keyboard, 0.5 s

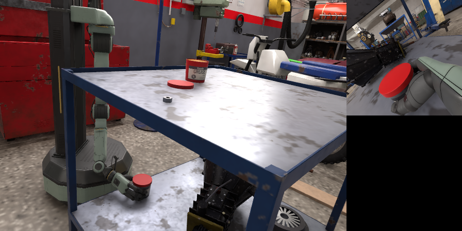R -88 846 1164, 89 36 28, 30 0 -95, 90, tips 21 1 149, 28 111 150, 5 110 150, -16 110 145. Camera 1092, 3 33 94, 99 -10 0

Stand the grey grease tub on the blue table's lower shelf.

> a45 r20 s14 z25 thumb -2 -13 -1 index -1 13 0 middle 0 14 0 ring 0 15 0
